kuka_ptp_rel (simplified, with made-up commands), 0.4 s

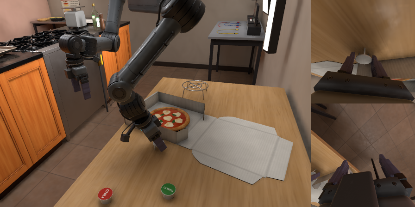R joints 21 -7 -41 86 28 -109 14, 463 19 164, 0 0 -100, 0 -100 0, 94. L joints 71 41 -123 77 -66 5 -67, 342 380 28, -41 11 -91, -26 -97 0, 48. Torso joints 609. Base. Camera 767 894 563, -55 -68 -48, -76 65 -5

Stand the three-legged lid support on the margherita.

L: GRIP(42.2)
